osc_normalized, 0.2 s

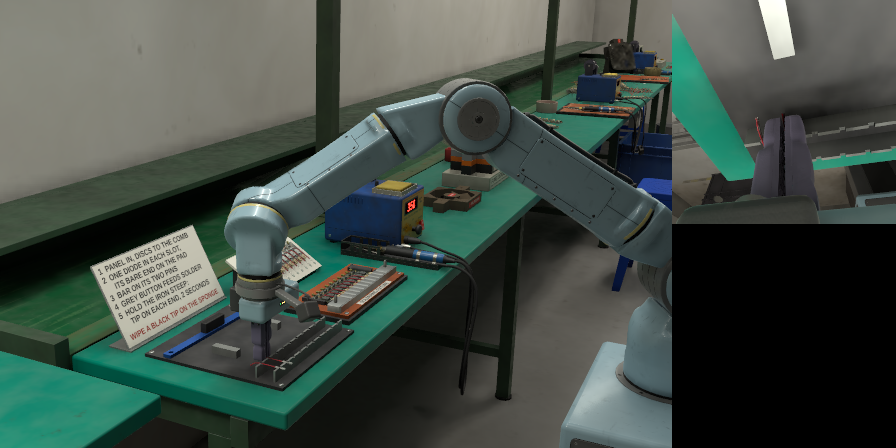R 594 327 27, 0 0 -100, 0 -100 0, 1. Base. Camera -7 1282 546, 43 -86 -28, -89 -45 1

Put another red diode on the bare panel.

[0.005, -0.013, 0.093, 0.000, 0.000, 0.000, 1.00, 0.000, 0.000, 0.000]
